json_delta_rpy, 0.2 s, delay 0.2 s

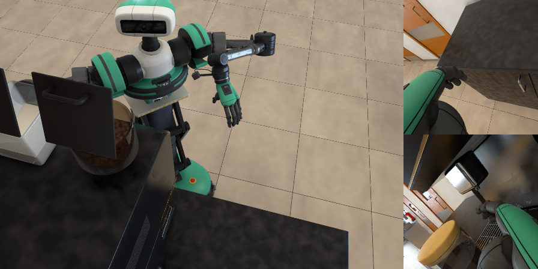R 344 -274 152, 49 86 -16, 87 -47 13, 96, tips 15 -25 116, 21 118 116, 4 119 118, -12 119 114, -28 115 94. L 352 140 293, -1 -4 -100, -100 5 1, 96, tips 15 23 118, 21 -116 118, 4 -117 119, -13 -117 115, -28 -113 96. Camera 1039 -364 1314, -50 30 -81, 50 87 1

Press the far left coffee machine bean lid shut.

{"right": {"position": {"x": -4.1, "y": 13.0, "z": 21.5}, "rotation": {"roll": -2.0, "pitch": -7.6, "yaw": 2.6}}, "left": {"position": {"x": 0.1, "y": -0.1, "z": 0.0}}}
